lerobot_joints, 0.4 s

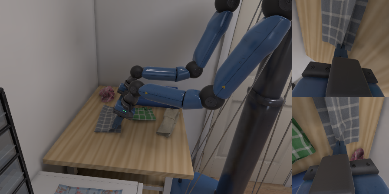R joints -5 11 81 0 -66 -87, 599 -170 35, 43 4 -90, 90 2 43, 3. L joints -23 15 75 -11 -67 -63, 592 45 35, 44 1 -90, -90 -3 -44, 2. Torso joints 798. Base. Camera 480 828 583, -3 -90 -44, -100 0 6
{"right_j1.pos": -4.9, "right_j2.pos": 10.8, "right_j3.pos": 81.2, "right_j4.pos": 0.5, "right_j5.pos": -66.2, "right_j6.pos": -87.1, "right_grip.pos": 3, "left_j1.pos": -22.8, "left_j2.pos": 15.3, "left_j3.pos": 75.1, "left_j4.pos": -11.4, "left_j5.pos": -66.9, "left_j6.pos": -63.3, "left_grip.pos": 2, "t1.pos": 797.8, "forward.pos": 0.0, "left.pos": 0.0, "turn_left.pos": 0.0}

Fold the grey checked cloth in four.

{"right_j1.pos": -4.3, "right_j2.pos": 9.6, "right_j3.pos": 80.8, "right_j4.pos": 0.7, "right_j5.pos": -64.6, "right_j6.pos": -87.8, "right_grip.pos": 4, "left_j1.pos": -23.3, "left_j2.pos": 14.0, "left_j3.pos": 74.7, "left_j4.pos": -11.8, "left_j5.pos": -65.5, "left_j6.pos": -62.4, "left_grip.pos": 4, "t1.pos": 797.8, "forward.pos": -0.2, "left.pos": 0.0, "turn_left.pos": 0.0}
